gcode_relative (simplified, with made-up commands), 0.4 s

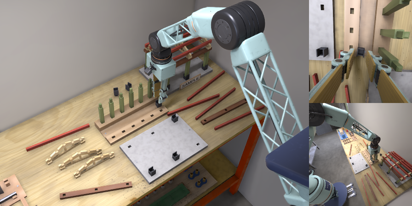R 868 -33 74, 0 0 -100, 100 -8 0, 33. Base. Camera -61 730 1379, 52 -41 -75, -60 -80 3

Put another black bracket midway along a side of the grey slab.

G91 G1 X-0.1 Y0.2 Z-31.2 A0.0 B0.1 C-0.5 S32.6
